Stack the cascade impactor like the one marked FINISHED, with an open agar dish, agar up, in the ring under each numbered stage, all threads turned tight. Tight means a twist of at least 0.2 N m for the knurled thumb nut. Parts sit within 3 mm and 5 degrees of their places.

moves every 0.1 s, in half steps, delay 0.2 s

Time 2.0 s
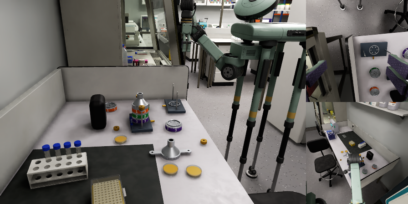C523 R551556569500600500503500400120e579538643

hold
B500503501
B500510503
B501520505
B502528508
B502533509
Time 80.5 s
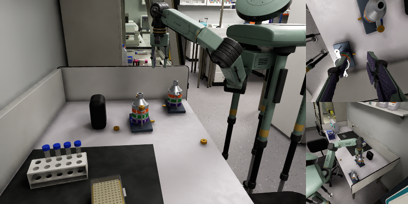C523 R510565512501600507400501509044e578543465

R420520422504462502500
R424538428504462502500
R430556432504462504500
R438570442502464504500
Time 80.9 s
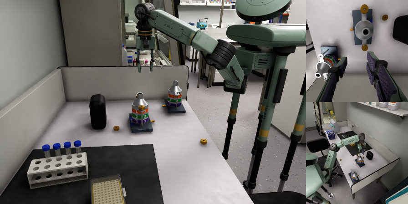C523 R493568495499599512402501482044e572546467

R442582446502464504500
R445586449502464504500
R447590449504464504500
R449590451504464504500
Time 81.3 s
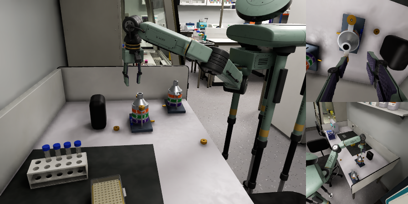C523 R479585482493599514412500453044e568554464

R449590451502464504500
R453594455502464504500
R463598467502466504500
R475590477500470504500
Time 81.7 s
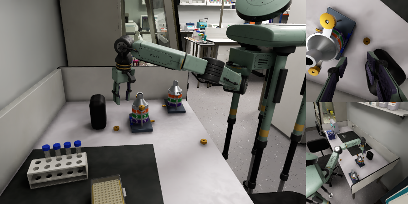C523 R469602473488598514425501434044e564563463

R488570488500476504500
R496542498500486502500e510526486
R500518500500494502500e504512492
Re502506496
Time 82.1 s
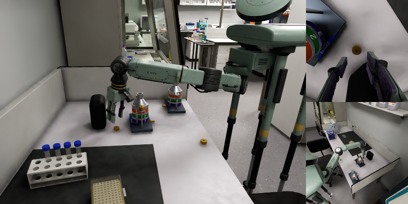C523 R465618468484598513439500421044e565570460

R500500500500500500500
hold
hold
R500524502
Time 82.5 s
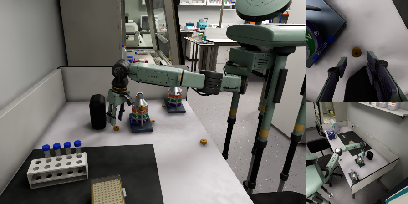C523 R465620468483598512440500420044e565571459

R500546502
R500550500
R500538500
R500520500
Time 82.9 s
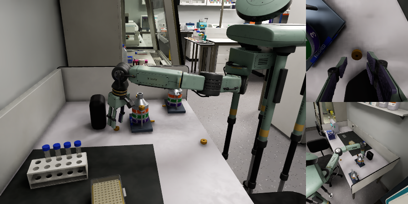C523 R465626469483598512440500420044e565575458

R500506500
hold
R500498500500500500473
hold
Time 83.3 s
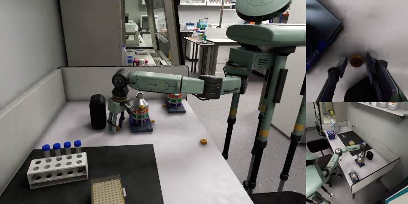C523 R465630469483598512440500420044e565576458

hold
hold
hold
hold
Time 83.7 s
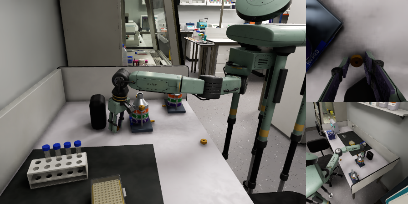C523 R465629469483598512440500420026e565576458

R500496500
R500474500500504500500
R500444500500508500500
R500412502500514500500
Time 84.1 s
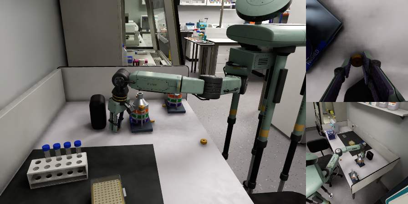C523 R465628469484598513439500420025e565575458

R500396502500520500500
R500388500500522500500
R502384500500524500500
R510386510500526500500
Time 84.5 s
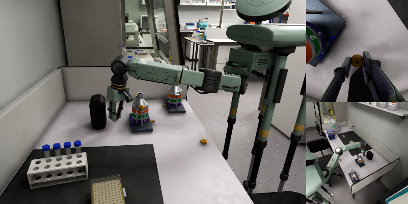C523 R465610469485598514431500427025e562566463

R524394517500526500500
R549420535500528500500
R573448550500528500500
R588478562500526498500
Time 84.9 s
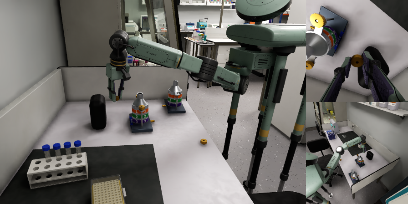C523 R469586471487598517419500442025e563556468

R592496566502524498500
R596506567502524498500
R596508565502524498500
R596512567502524498500
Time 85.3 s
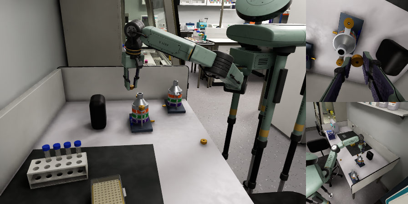C523 R487582484490598518409499458025e578553458

R594514567502524498500e551512471
R596516567502524498500e547514475
R594516565502522498500e543512479
R594518567502522498500e540510483
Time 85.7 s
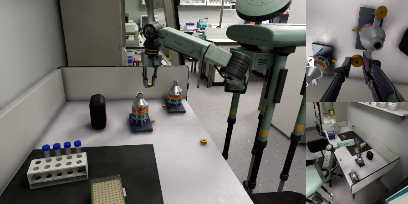C523 R507584499494598519403499475025e591554452

R594518567502524498500e534510485
R594516565502524498500e528510487
R588518562502522498500e522512489
R565526546502518498500e514516490
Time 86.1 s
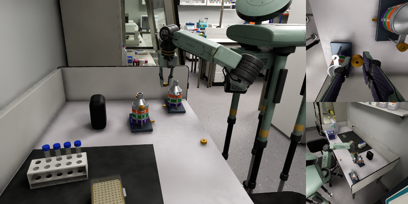C523 R527588513498598520400499492025e598556449

R535532525502512498500e502520492
R514522512502508498500
R504508504
R502502500500500500500
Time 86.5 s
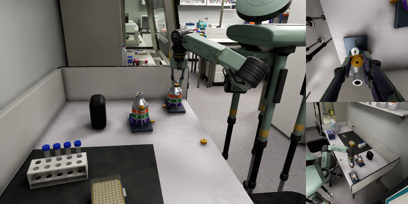C523 R539593521501598521400500504025e600559447

hold
R500502500
R502514502
R504526502
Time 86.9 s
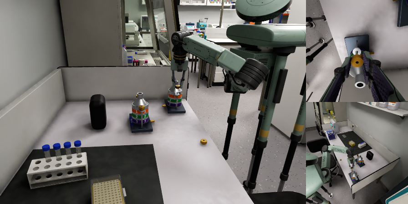C523 R539594521501598521400500505025e600559447

R502526502
R500520500
R500518500
R500520500
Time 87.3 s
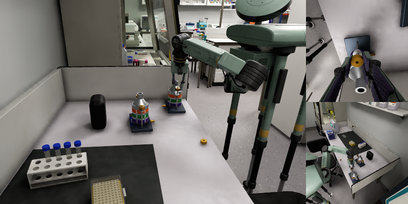C523 R540598521501598521400500504025e600561446

hold
hold
hold
R502502500500500500510
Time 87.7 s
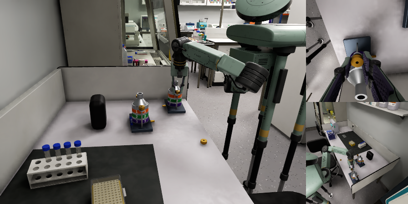C523 R539601521501598521400500504025e601562446

hold
hold
hold
R498498502488500500500
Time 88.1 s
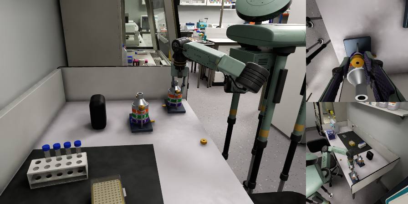C523 R540601521501598521400500504035e601562446

R498498502466500501500e467442533
R500498504460488501500e455448533
R500498502478468501500e475470523
R500498500494464500482
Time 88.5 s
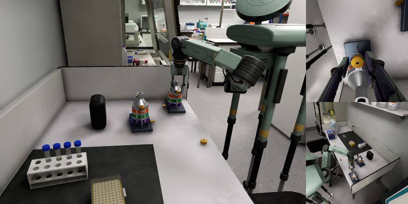C523 R540601522500600501400500498036e595554450

R500500500500478500500
hold
hold
hold
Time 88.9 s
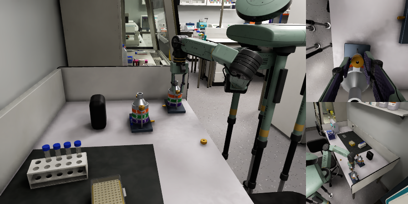C523 R540601522500600500401500484026e595551452

hold
R500500498500524500500
R500500498500568500490e472544487
R500500500500598500500
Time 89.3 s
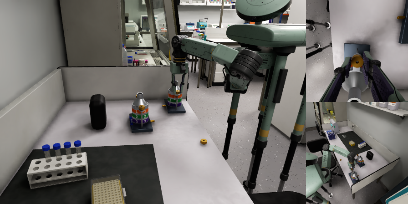C523 R540601522500600500400500490025e595552451

R500500500500606500500
R500500500500608500500e478536495
R500500500500610500500e496508498
R500500500500608500500e502498500
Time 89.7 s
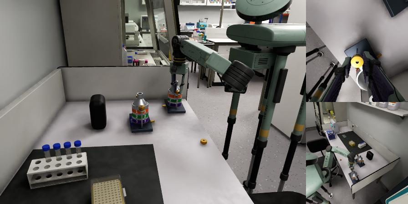C523 R540601522500600500421500561025e588563449

R500500500500606500500e500500500
R500500500500612500500e502500500
R500500500500610500500e504494502
R500500500500608500500e496506500
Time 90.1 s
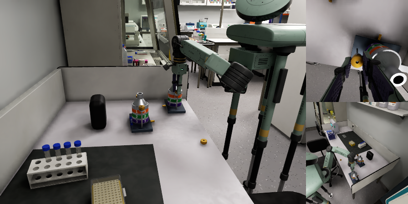C523 R540601522500600500490500600025e588563449

R500500500500606500500e494506500
R500500500500610500500e500498500
R500500502500610500500e502496500
R500500502500610500500e500500500
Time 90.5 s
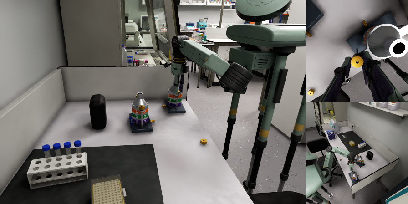C523 R539601522500600500564500577025e588563449

R502500502500608500500e500498502
R502500500500608500500e504494502
R502500500500610500500e502496502
R502500500500610500500e496504500
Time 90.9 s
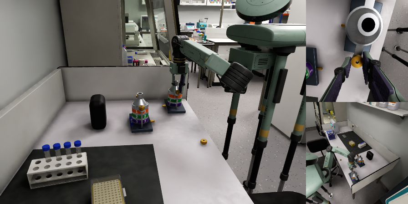C523 R539601522500600500600500508025e588563449

R502500500500612500500e496504500
R502500500500610500500e498504500
R502500500500608500500e500502500
R502500500500610500500e502498500
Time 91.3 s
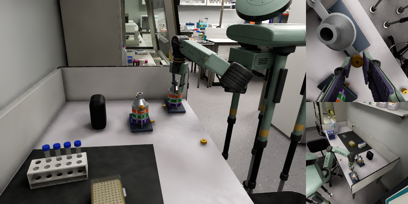C523 R539601522500600500567500426025e588564449

R502500500500608500500e504492502
R502500500500608500500e504496500
R502500500500610500500e498504500
R502500500500610500500e492514498
